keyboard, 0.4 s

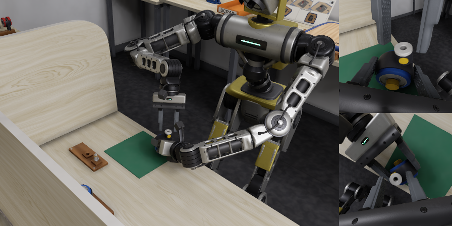R 6 732 1063, -3 95 -32, -100 -1 6, 41. L -9 794 1056, -41 38 83, 90 34 28, 68. Camera 835, 1 53 85, 100 -2 0

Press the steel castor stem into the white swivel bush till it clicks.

R> a60 r7 s21 e8 L> x12
